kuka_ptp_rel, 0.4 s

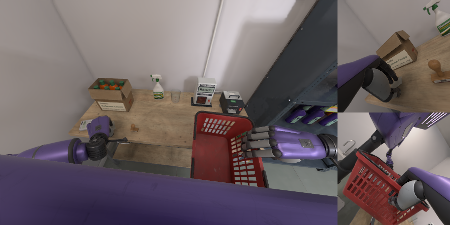R joints -20 43 26 131 115 -83 -75, 393 -358 1119, 21 50 -84, -11 86 49, 0, tips 26 68 217, 37 94 219, 7 91 218, -22 95 211, -48 99 190. L joints 13 65 -59 134 -24 -92 102, 572 522 941, 41 26 -88, -74 -47 -48, 32, tips 26 -52 218, 37 -110 220, 7 -111 219, -21 -111 213, -48 -115 191. Torso joints 636. Camera 116 9 1672, 67 8 -73, 11 -99 0

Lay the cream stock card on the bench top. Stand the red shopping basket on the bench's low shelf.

R: PTP_REL {A1 -13.07, A2 -6.54, A3 10.53, A4 2.06, A5 1.43, A6 -6.48, A7 -8.19}
R: GRIP(0.1)
L: PTP_REL {A1 -1.63, A2 -0.92, A3 -1.66, A4 2.18, A5 -3.92, A6 -3.06, A7 -0.03}
L: GRIP(30.8)
L: SET_thumb({thumb_x 0.4, thumb_y -1.9, thumb_z -0.1})
